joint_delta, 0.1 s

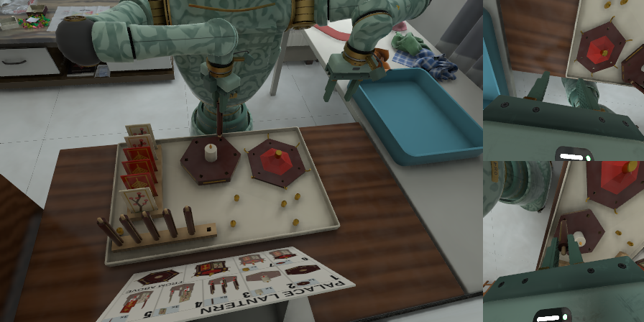R joints 119 28 -92 128 -108 104 -55, 367 -71 186, 0 0 -100, 85 53 0, 17. L joints 139 57 -108 119 149 -113 91, 438 255 249, 0 1 -100, -9 -100 -1, 52. Torso joints 215. Base. Camera 954 -164 721, -57 17 -80, 20 98 7

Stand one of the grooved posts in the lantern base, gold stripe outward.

R493498493498492494502483 B500500500
